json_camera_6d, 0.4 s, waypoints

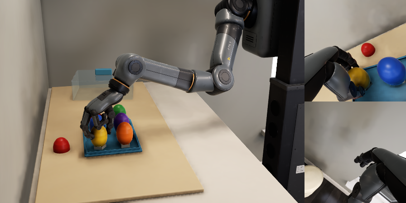R 584 -303 1977, 0 94 34, -27 -33 91, 96, tips 17 -13 122, 29 106 123, 6 107 125, -18 107 121. L -160 91 1196, -1 94 33, 85 -17 50, 41, tips 16 -18 123, 26 -76 124, 6 -75 124, -14 -43 56. Base. Camera 1386, -1 -94 -34
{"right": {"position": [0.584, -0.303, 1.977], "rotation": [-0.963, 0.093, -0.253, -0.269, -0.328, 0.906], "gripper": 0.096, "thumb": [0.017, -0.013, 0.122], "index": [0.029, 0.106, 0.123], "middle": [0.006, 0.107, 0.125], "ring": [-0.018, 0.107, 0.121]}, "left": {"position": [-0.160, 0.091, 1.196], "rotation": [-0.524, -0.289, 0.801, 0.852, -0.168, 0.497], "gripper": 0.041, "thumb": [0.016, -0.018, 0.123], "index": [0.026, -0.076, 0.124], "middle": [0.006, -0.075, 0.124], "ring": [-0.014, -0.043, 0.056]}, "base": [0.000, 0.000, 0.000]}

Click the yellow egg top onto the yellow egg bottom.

{"right": {"position": [0.581, -0.303, 1.974], "rotation": [-0.963, 0.097, -0.252, -0.270, -0.329, 0.905], "gripper": 0.096, "thumb": [0.017, -0.013, 0.122], "index": [0.029, 0.106, 0.124], "middle": [0.006, 0.107, 0.125], "ring": [-0.018, 0.107, 0.121]}, "left": {"position": [-0.160, 0.099, 1.199], "rotation": [-0.525, -0.291, 0.800, 0.851, -0.186, 0.491], "gripper": 0.026, "thumb": [0.019, -0.047, 0.115], "index": [0.025, -0.061, 0.121], "middle": [0.006, -0.061, 0.120], "ring": [-0.014, -0.043, 0.056]}, "base": [0.000, 0.000, 0.000]}
